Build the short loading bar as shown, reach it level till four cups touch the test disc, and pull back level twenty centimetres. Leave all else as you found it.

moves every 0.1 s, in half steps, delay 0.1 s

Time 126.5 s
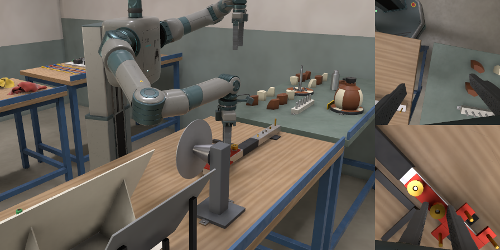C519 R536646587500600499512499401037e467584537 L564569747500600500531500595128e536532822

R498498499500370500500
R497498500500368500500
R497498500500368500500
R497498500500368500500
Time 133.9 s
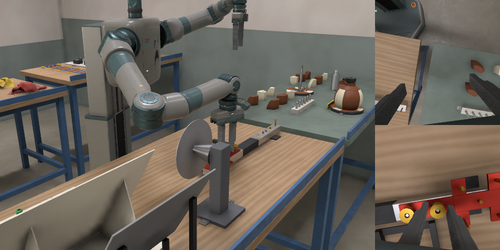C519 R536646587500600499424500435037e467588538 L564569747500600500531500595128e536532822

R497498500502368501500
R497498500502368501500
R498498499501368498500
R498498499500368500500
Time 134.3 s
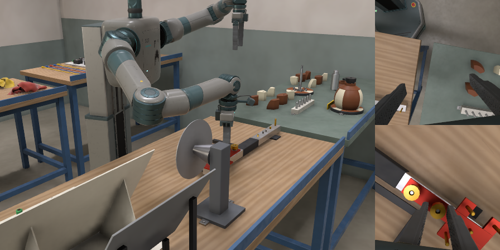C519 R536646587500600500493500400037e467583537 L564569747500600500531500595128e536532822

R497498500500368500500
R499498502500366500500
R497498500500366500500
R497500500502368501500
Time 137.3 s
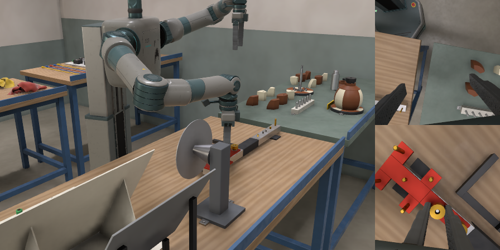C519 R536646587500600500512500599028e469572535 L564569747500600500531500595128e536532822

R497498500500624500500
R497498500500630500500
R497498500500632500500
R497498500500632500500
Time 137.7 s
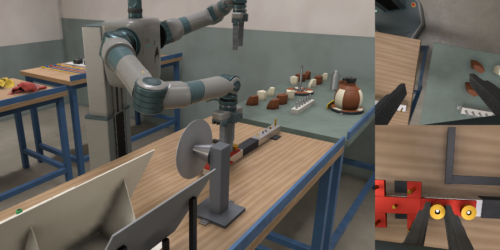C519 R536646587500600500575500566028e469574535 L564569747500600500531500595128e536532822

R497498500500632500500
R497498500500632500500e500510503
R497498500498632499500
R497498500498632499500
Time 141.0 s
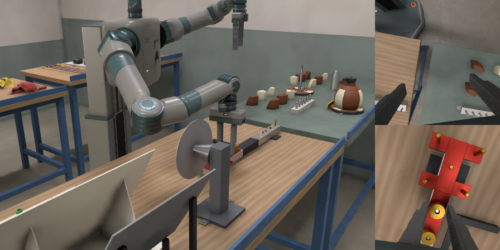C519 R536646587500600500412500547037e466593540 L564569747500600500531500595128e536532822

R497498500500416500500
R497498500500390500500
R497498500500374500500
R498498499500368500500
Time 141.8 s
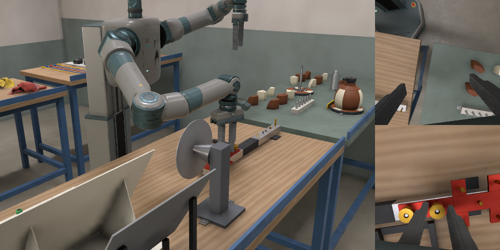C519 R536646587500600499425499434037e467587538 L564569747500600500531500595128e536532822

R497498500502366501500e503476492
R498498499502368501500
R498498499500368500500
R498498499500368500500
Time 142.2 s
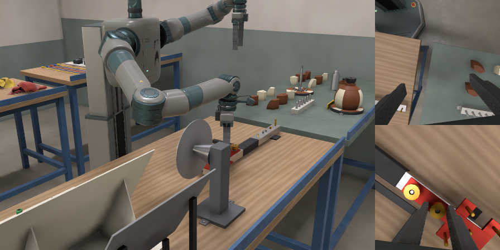C519 R536646587500600500495500400037e467583537 L564569747500600500531500595128e536532822

R497498500500366500500
R497498500500366500500
R497498500502366501500
R497498500502366501500
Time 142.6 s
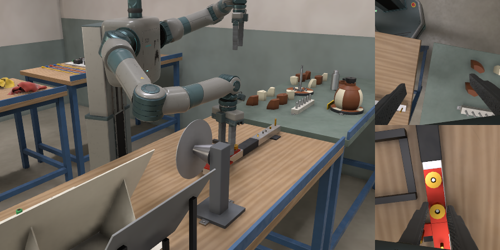C519 R536646587500600499568499427037e468580536 L564569747500600500531500595128e536532822

R500498500502368501500
R498500499500368500500e505480496
R497498500500368500500
R497498500500366500500
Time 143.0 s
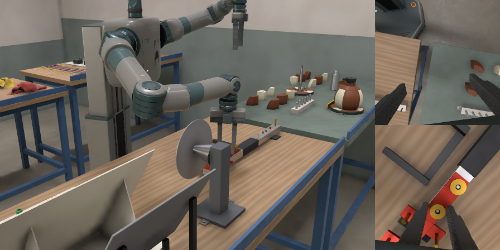C519 R536646587500600500600500497037e468577536 L564569747500600500531500595128e536532822

R497498500502366501500
R497498500502366501500
R498498499500366500500
R497498500500372500500
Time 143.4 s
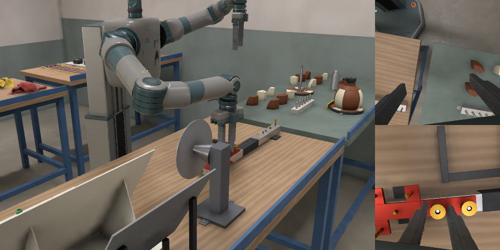C519 R536646587500600500572500570037e469574535 L564569747500600500531500595128e536532822

R498498499500382500500
R497498500500404500500
R498500499500430500500
R499498502500458500500
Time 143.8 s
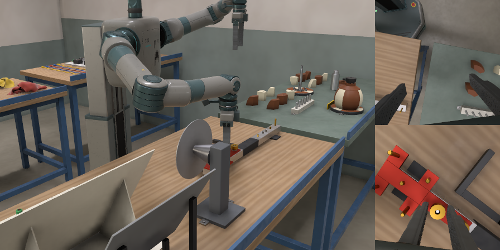C519 R536646587500600500509500600037e469573535 L564569747500600500531500595128e536532822

R500498500500478500500
hold
hold
R497498500
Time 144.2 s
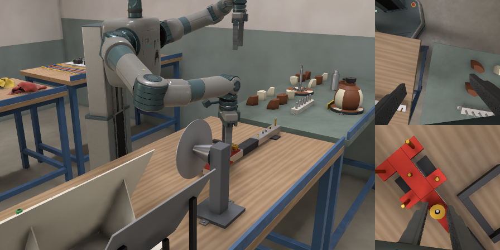C519 R536646587500600500489500599037e469572535 L564569747500600500531500595128e536532822

hold
R497498500500502500462
hold
hold
hold
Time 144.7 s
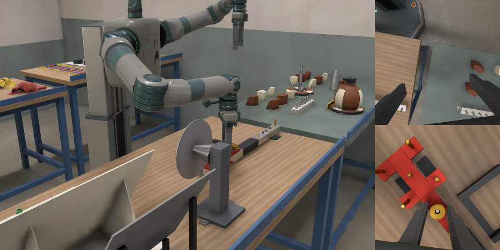C519 R536646587500600500490500599037e469572535 L564569747500600500531500595128e536532822

hold
hold
R497500500500508500500
R497500500500524500500e503496500
R497500500500552500500
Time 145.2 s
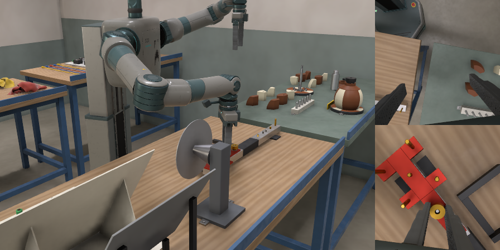C519 R536646587500600500491500600029e469572535 L564569747500600500531500595128e536532822

R497500500500586500500
R497500500500612500500
R497500500500626500500
R497500500498630499500
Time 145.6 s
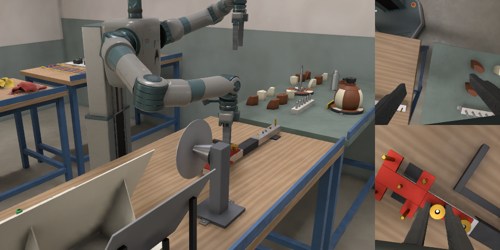C519 R536646587500600500533500594029e469573535 L564569747500600500531500595128e536532822

R497500500498632499500
R497500500498634499500
R497500500500634500500
R496500499500634500500e496514502
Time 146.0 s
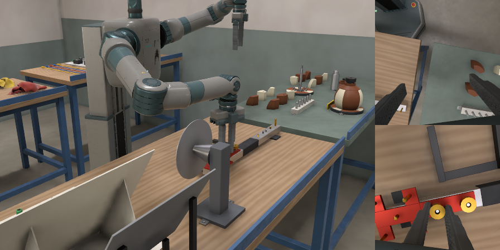C519 R536646587500600500590500543029e469576535 L564569747500600500531500595128e536532822

R496500499501634498500
R496500499500634500500
R496500499500634500500
R496500499500634500500
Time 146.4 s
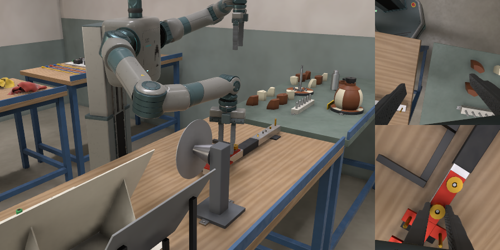C519 R536646587500600500594500465029e468578536 L564569747500600500531500595128e536532822

R496500499500634500500
R496500499500634500500e499516504
R496500499500634500500
R496500499500634500500
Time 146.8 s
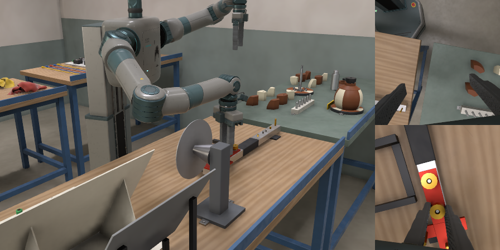C519 R536646587500600500541500409029e467582536 L564569747500600500531500595128e536532822

R496500499500634500500
R497500500500632500500
R497500500500632500500
R498500499500634500500
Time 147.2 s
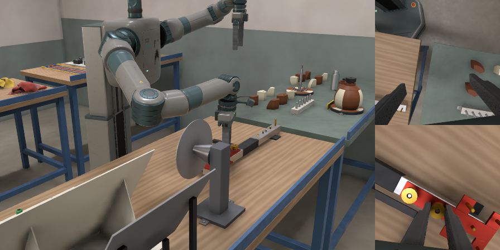C519 R536646587500600500463500407029e467585537 L564569747500600500532500595128e536532822

R498500499500634500500e501518508
R498500499500634500500
R497500498500634500500
R497500498500628500500
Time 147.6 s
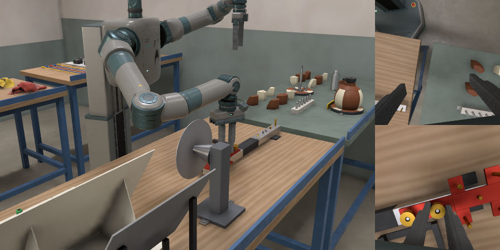C519 R536646587500600500408500462028e466588538 L564569747500600500531500595128e536532822

R497500498500618500500
R496500499500598500500
R496500499500572500500
R496500499500544500500
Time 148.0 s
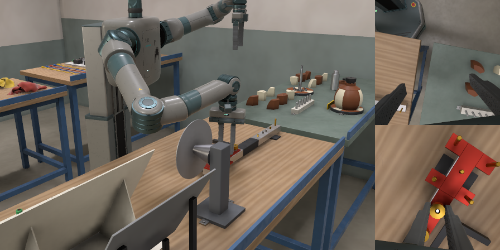C519 R536646587500600500405500531028e466592540 L564569747500600500531500595128e536532822

hold
hold
hold
R496500499500500500500
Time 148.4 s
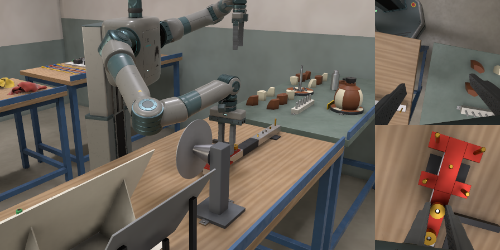C519 R536646587500600500413500549028e466593540 L564569747500600500531500595128e536532822

hold
hold
R496500499500498500514
R496500499500498500509
hold
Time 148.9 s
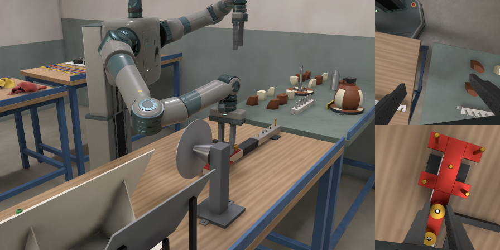C519 R536647587500600500413500550042e466593540 L564569747500600500531500595128e536532822

hold
R500498500500490500500
R500498500500474500500
R500498500500444500500
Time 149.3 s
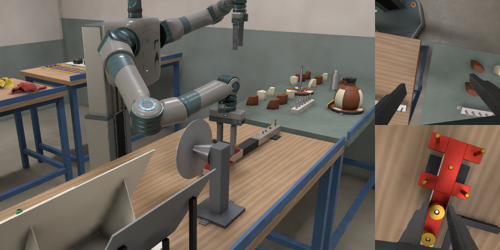C519 R536647587500600500412500547037e466593540 L564569747500600500532500595128e536532822

R497498500500408500500
R497498500500382500500
R497498500500368500500e506470489
R497498500500362500500
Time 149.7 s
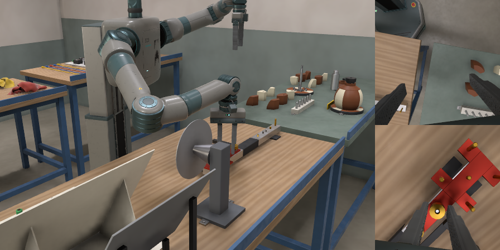C519 R536647587500600500400500494037e466591540 L564569747500600500531500595128e536532822

R498498499500360500500
R498498499500360500500
R498498499501360498500
R497498500503360500500
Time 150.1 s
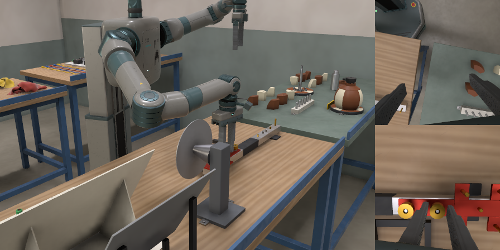C519 R536647587500600499437499422037e467586538 L564569747500600500531500595128e536532822

R497498500502360501500
R497498500500360500500
R498498499500360500500
R498498499501360498500
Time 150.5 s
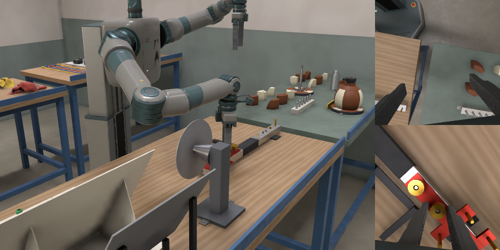C519 R536647587500600500516500401037e467583537 L564569747500600500531500595128e536532822

R497498500500360500500
R498498499500360500500
R497498500500360500500e508476496
R497498500502360501500
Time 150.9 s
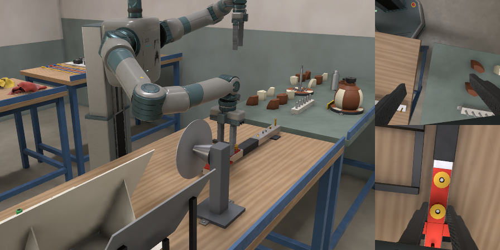C519 R536647587500600500584500446037e468580536 L564569747500600500531500595128e536532822

R497498500500360500500
R497498500500360500500
R498498499500360500500
R498498499500360500500
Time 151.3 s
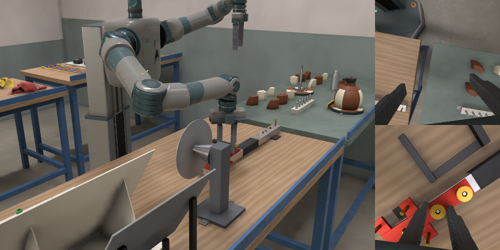C519 R536647587500600500597500526037e468576535 L564569747500600500531500595128e536532822

R500498500502362501500
R497498500500362500500
R497500500500360500500
R497498500500364500500
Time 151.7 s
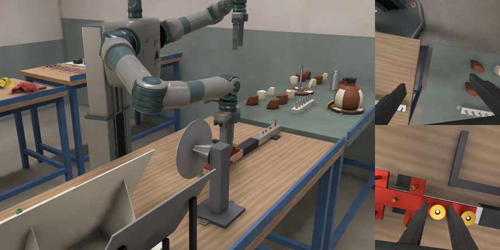C519 R536647587500600500546500589037e469574535 L564569747500600500531500595128e536532822

R497498500500374500500e507484500
R498498499500396500500
R498498499500424500500
R498498499500452500500
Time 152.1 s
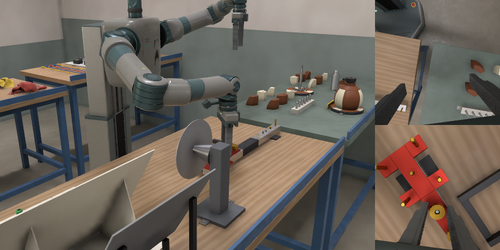C519 R536647587500600500477500597037e469571534 L564569747500600500531500595128e536532822

hold
hold
hold
hold
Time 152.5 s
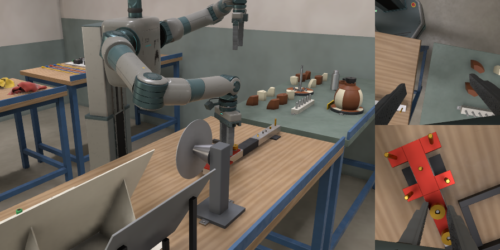C519 R536647587500600500462500593037e469571534 L564569747500600500531500595128e536532822

R497500500500500500462
hold
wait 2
R497500500500510500500
R497498500500526500500
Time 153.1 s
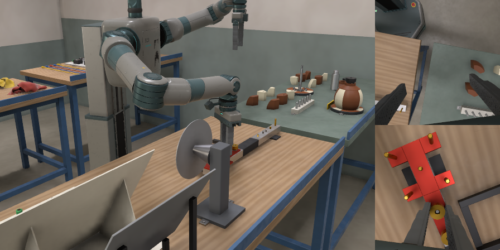C519 R536647587500600500462500593029e469571534 L564569747500600500531500595128e536532822

R499498502500554500500
R499500502500588500500
R499500502500614500500
R499500502500630500500e503508502
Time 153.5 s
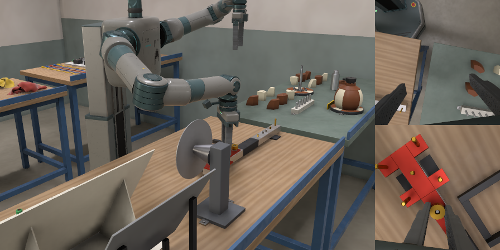C519 R536647587500600500489500599029e469572534 L564569747500600500531500595128e536532822

R499500502500634500500
R500500500500636500500
R498500499500636500500
R498500499500638500500
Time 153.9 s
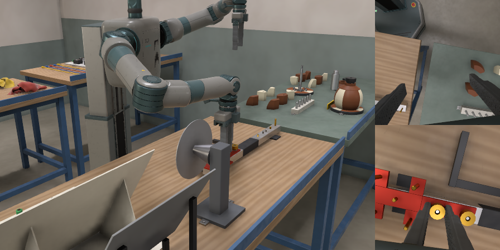C519 R536647587500600500562500578029e469573535 L564569747500600500532500595128e536532822

R498500499500638500500
R498500499500638500500
R498500499500636500500
R497500500500636500500
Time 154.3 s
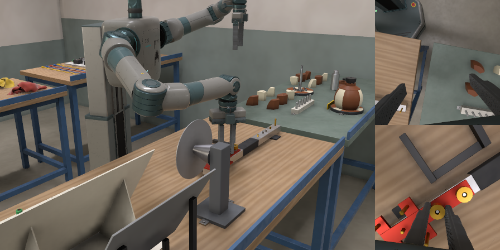C519 R536647587500600500600500508029e468577535 L564569747500600500531500595128e536532822

R497500500500638500500
R497500500500638500500
R497500500500638500500e502516507
R496500499500636500500
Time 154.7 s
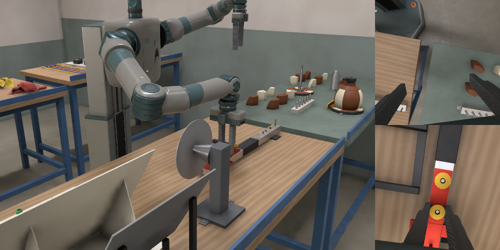C519 R536647587500600500574500432029e468580536 L564569747500600500531500595128e536532822

R496500499500636500500
R496500499500638500500
R497500500500638500500
R497500500500638500500
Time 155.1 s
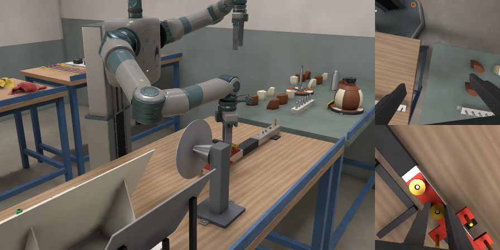C519 R536647587501600500501500400029e467583537 L564569747500600500531500595128e536532822

R496500502500636500500e502518507
R496500502500638500500
R497500500500638500500
R498498499500638500500
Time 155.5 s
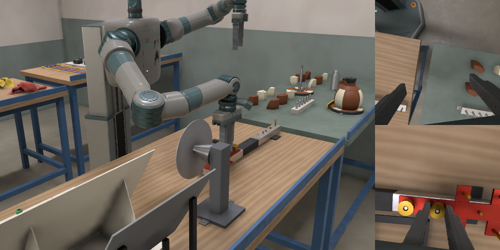C519 R536647587500600500428500431030e467586538 L564569747500600500531500595128e536532822

R498498499500632500500
R498498499500624500500
R497498500500604500500
R497498500500576500500
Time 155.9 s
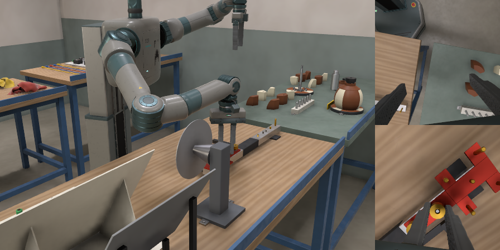C519 R536647587500600500400500502029e466591539 L564569747500600500531500595128e536532822

R497500500500548500500
hold
hold
hold
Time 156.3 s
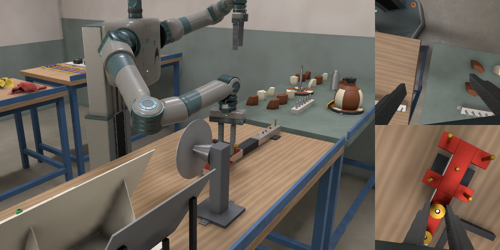C519 R536647587500600500407500536029e466593540 L564569747500600500531500595128e536532822

hold
R497500500500502500520
hold
hold
